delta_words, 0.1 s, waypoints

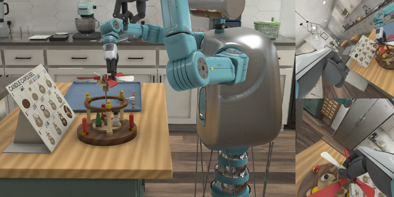R -142 369 1502, 7 100 -3, -8 -3 -100, 0, tips 16 37 124, 16 59 125, 6 45 63. L -67 124 1130, -22 97 12, 86 25 -44, 0, tips 21 -44 80, 17 -47 124, 6 -43 74. Base. Camera 626, 0 30 96, 100 0 0

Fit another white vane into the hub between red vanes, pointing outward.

R left 1 down 1 away 8 ccw 14 open 1t501509497i501491497m500500500 L right 0 tipaway 0t501499501i499499501m500500500 B500500500
